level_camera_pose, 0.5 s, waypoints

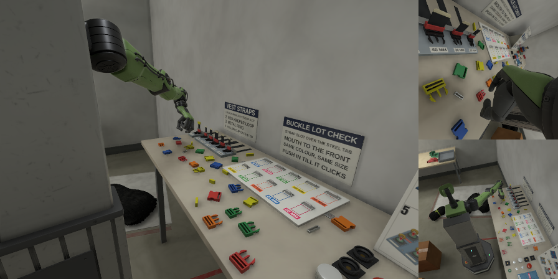R -139 319 1064, -31 91 -29, 80 9 -59, 11, tips 18 28 106, 18 65 108, 6 44 74, -10 40 66. Base. Camera 439, 0 32 95, 100 -1 0
R465580516469591471580509441011t500500500i500500500m500500500r500500500 B500500500

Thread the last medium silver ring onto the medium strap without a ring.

R466602515503600498586497450012
